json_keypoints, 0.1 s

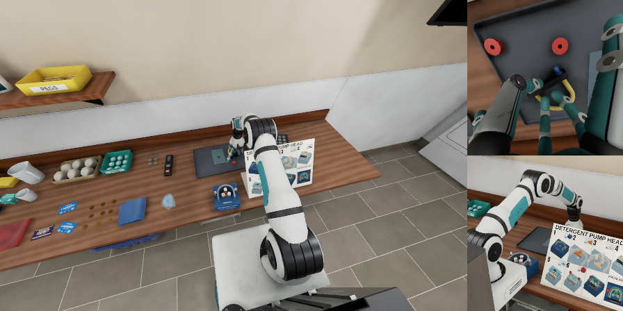R 740 -11 47, 0 0 -100, 90 44 0, 23, tips 0 -19 146, 112 -37 129, 12 16 147, -12 16 147, -113 -36 129. Base. Camera 20 171 881, 63 -14 -76, -21 -98 0
{"arm": {"points": [740.3, -10.2, 167.3, 721.1, -20.4, 47.3, 759.9, -1.2, 47.2], "thumb": [0.0, -19.4, 146.4], "index": [112.5, -36.7, 129.0], "middle": [11.5, 16.0, 146.7], "ring": [-11.8, 16.1, 146.9], "little": [-112.9, -36.3, 128.9]}, "base": [0.0, 0.0, 0.000]}

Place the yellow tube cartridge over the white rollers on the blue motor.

{"arm": {"points": [740.4, -8.7, 158.2, 721.5, -18.7, 38.3, 759.6, -0.1, 38.2], "thumb": [0.0, -18.6, 146.3], "index": [112.0, -36.7, 129.8], "middle": [11.1, 15.1, 146.7], "ring": [-10.8, 15.1, 147.0], "little": [-112.7, -36.9, 129.1]}, "base": [-0.2, 0.1, 0.000]}
